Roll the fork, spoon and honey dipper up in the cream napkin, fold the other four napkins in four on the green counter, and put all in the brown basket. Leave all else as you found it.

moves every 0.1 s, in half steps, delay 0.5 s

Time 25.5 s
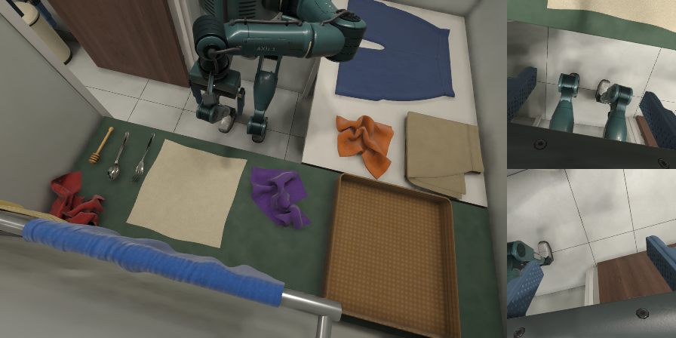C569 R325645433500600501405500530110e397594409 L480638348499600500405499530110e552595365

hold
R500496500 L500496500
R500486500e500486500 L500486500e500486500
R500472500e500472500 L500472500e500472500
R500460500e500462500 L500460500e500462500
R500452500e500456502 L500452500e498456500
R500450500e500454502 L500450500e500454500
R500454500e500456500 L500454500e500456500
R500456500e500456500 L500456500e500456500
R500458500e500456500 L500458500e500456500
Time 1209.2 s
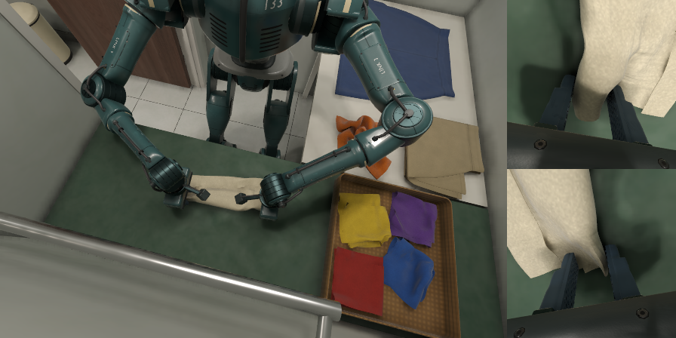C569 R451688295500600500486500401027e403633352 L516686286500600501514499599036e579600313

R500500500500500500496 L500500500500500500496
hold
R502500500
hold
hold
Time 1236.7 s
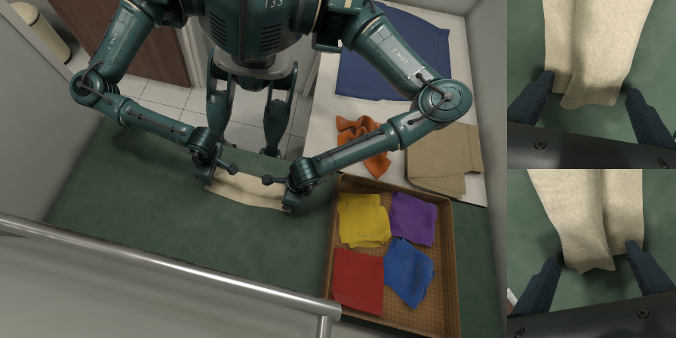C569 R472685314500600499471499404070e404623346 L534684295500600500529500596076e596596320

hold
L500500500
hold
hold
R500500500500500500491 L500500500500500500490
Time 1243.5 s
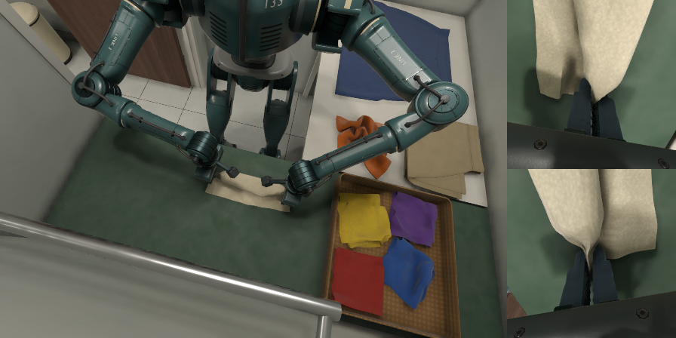C569 R472685315502600507471507405005e405624346 L534684296502600507529493596004e594596319

R500496504522500492500 L502496502522500492500
R500496502522500492500 L502496502522500494500
R500496502522500494500 L502496502522500494500
R500498502522500494500 L500496500522500492500
R500498502522500494500 L500498500520500492500
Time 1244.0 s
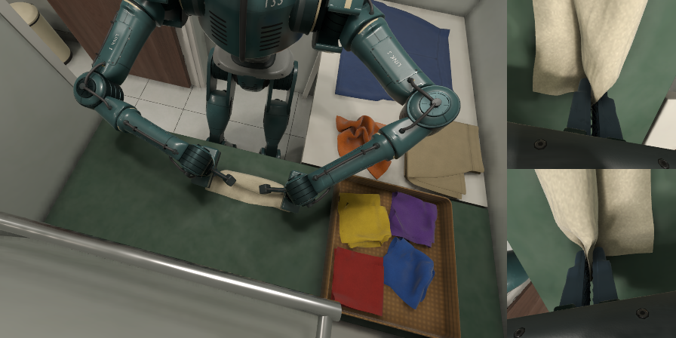C569 R472683316508596527472528408005e407624344 L534682297508596526527473592004e589597316

R500496502522500494500 L502498502520500494500
R500496502522500494500 L502496502522500494500
R500498502522500494500 L500498500522500494500
R500500500522500494500 L500500500522502492500e456516490
R500502500522500494500 L502502500522502492500
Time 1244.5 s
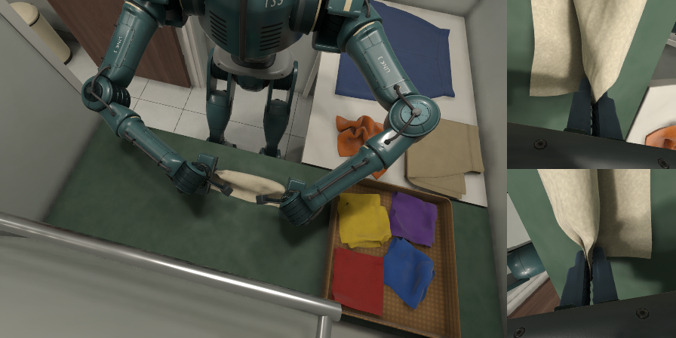C569 R472683316514588546474548416005e411626343 L534681297514588545525453584004e581601314

R500504500520500494500 L500502498522500492500
R498504498520500494500 L500504498522500494500
R498506498520500494500 L500506498518500494500
R500506498518500494500 L500506500516500494500
R500506500512500496500 L500504500512500496500
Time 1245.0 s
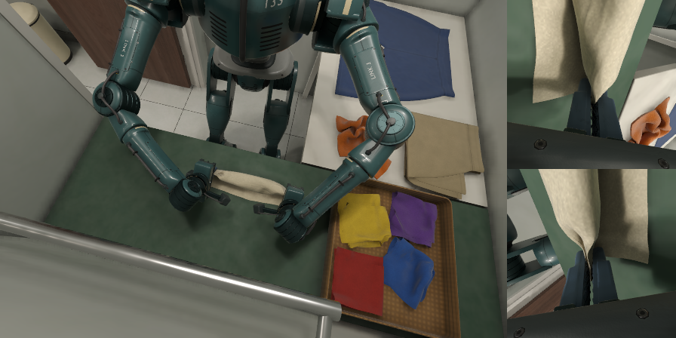C569 R472682317519575563478566428005e418628341 L534681298519576562522435572004e571606311

R500504500508500498500 L500504500508500498500
L500502500504500498500
hold
hold
hold
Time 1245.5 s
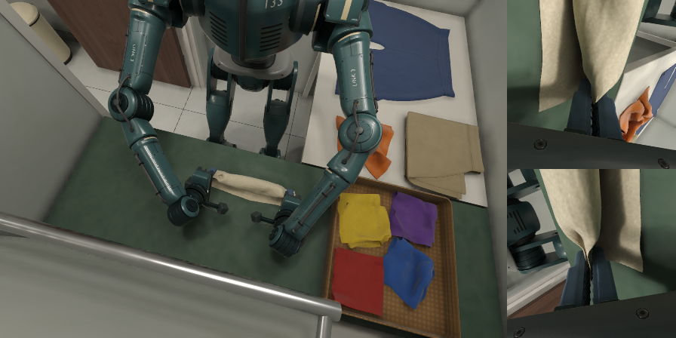C569 R472684316523563574482578440005e425630339 L534682297522563574518423560004e560613312

hold
hold
hold
R500498500500500500510e498490494 L500500500500500500510
R500498498500500500509e500488494
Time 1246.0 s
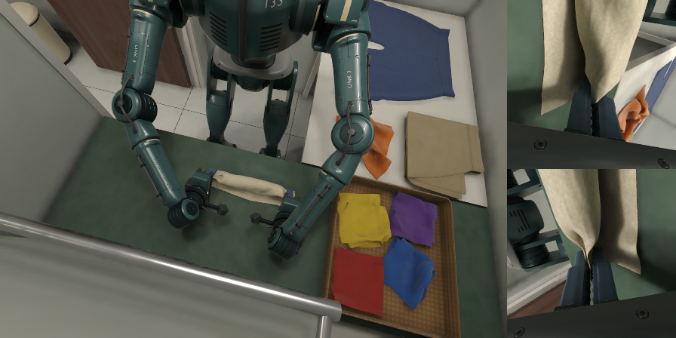C569 R472684316523561575482579441005e427630339 L534683297523562575518421559004e559614312

R498498496e502492496 L500500498
R498498494498498500510 L500500496498502502500
R498498490494498502500 L498500492496502502500
R496500486494500502500 L496500488494500502500
R494500482494500502500 L494500484492500502500
R494500480492500502500 L494500480492500502503
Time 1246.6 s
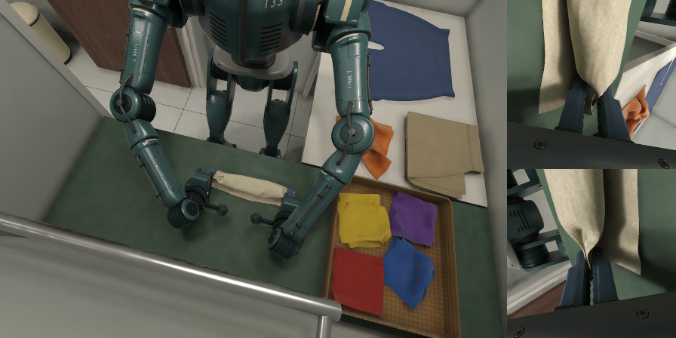C569 R472684316523561575482579441005e427628338 L534682297523562575518421559014e559614312

R494500478492500502500 L494500478494500502500
R492500476492500502500 L494500478494500502500
R492500478492500502500 L494500480492500502500
R492500480494500502503 L494500480492500502504
R494498482494500504500 L496498482492500502500
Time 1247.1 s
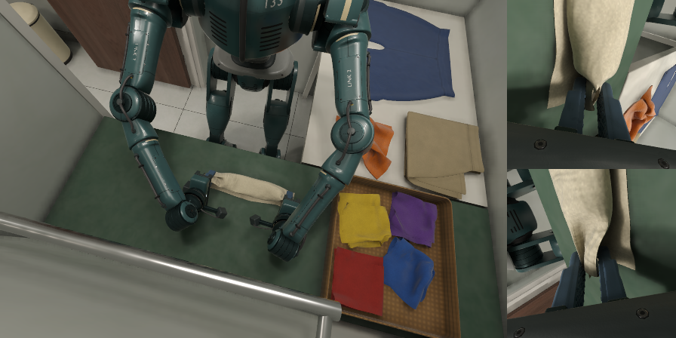C569 R471683312522566572481575437015e428626337 L533682294522566571520425563014e558613312

R496498486492500504507 L496498486492500502507
R496496490484500504500 L498496488486500504500
R496490492478500506509 L498490490478500506509e548458492
R498480492474500508500 L498482492474500508500e560446493
R498474492472500508508 L498474492472500510509
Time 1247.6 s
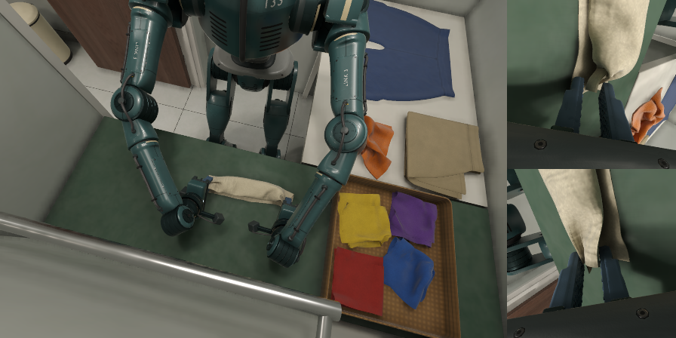C569 R469683306520571567479570432018e430624336 L532682288520571567521430568018e554613312

R498472492472500508500 L498472492472500510500
R498474494472500506508e460474506 L498474492472500510507
R498480494474502504500 L498482494474500506500
R500490496476502502506 L500488496474500502507
R502494502476502498500 L502494500476502498500
